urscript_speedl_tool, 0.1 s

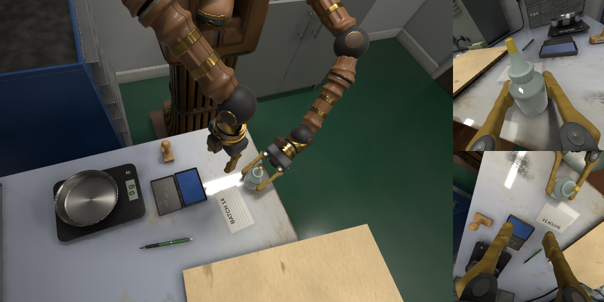R 68 564 282, -1 100 0, 60 1 -80, 56. L 181 698 279, -74 24 -63, -65 0 76, 50. Camera 733, 12 88 46, 99 -14 0

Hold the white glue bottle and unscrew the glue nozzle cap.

speedl(in_tool([0.196, 0.135, 0.021, 0.06, 0.05, 0.40]), a=5) # right
rq_move(112) # right
speedl(in_tool([0.000, 0.000, 0.000, 0.00, 0.00, 0.00]), a=5) # left
rq_move(152) # left
